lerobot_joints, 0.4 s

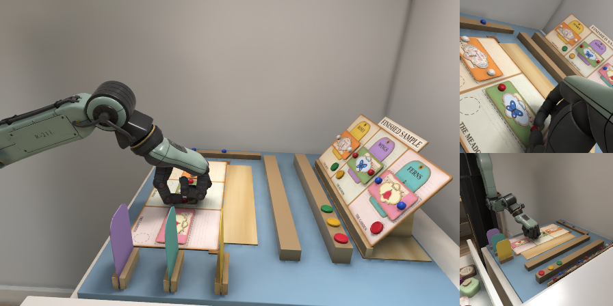R joints 20 -2 113 14 -74 -21, 542 -100 22, 3 0 -100, 100 2 3, 0, tips 22 41 128, 25 68 131, 8 53 80, -13 50 71. Torso joints 616. Camera 440 -684 378, 30 88 -37, 95 -31 4
{"j1.pos": 20.1, "j2.pos": -2.4, "j3.pos": 113.0, "j4.pos": 13.6, "j5.pos": -74.1, "j6.pos": -20.8, "grip.pos": 0, "thumb_x.pos": 22.1, "thumb_y.pos": 41.1, "thumb_z.pos": 128.3, "index_x.pos": 24.8, "index_y.pos": 68.2, "index_z.pos": 130.6, "middle_x.pos": 8.3, "middle_y.pos": 52.5, "middle_z.pos": 80.1, "ring_x.pos": -13.4, "ring_y.pos": 50.0, "ring_z.pos": 71.2, "t1.pos": 616.3}

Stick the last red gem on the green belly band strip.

{"j1.pos": 20.1, "j2.pos": -2.2, "j3.pos": 113.8, "j4.pos": 13.5, "j5.pos": -75.0, "j6.pos": -20.5, "grip.pos": 3, "thumb_x.pos": 22.0, "thumb_y.pos": 38.5, "thumb_z.pos": 128.3, "index_x.pos": 24.9, "index_y.pos": 71.8, "index_z.pos": 130.5, "middle_x.pos": 8.3, "middle_y.pos": 52.5, "middle_z.pos": 81.6, "ring_x.pos": -13.4, "ring_y.pos": 50.0, "ring_z.pos": 72.2, "t1.pos": 616.3}
